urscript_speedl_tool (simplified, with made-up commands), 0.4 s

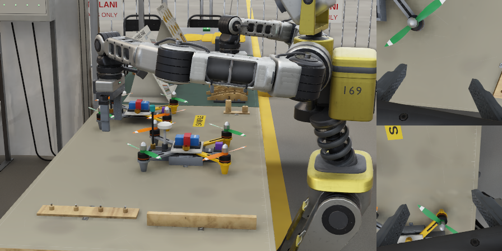R 134 453 1974, 0 100 -1, 100 0 7, 100. L -204 454 1588, 1 100 1, -18 1 -98, 100. Base. Camera 619, 0 28 96, 100 0 0

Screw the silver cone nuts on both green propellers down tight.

right: speedl(in_tool([0.026, 0.006, -0.012, 0.00, 0.00, 0.00]), a=5)
right: rq_move(24)
left: speedl(in_tool([-0.018, 0.018, -0.013, -0.01, 0.00, -0.06]), a=5)
left: rq_move(24)
set_base([0.000, 0.000, 0.000])
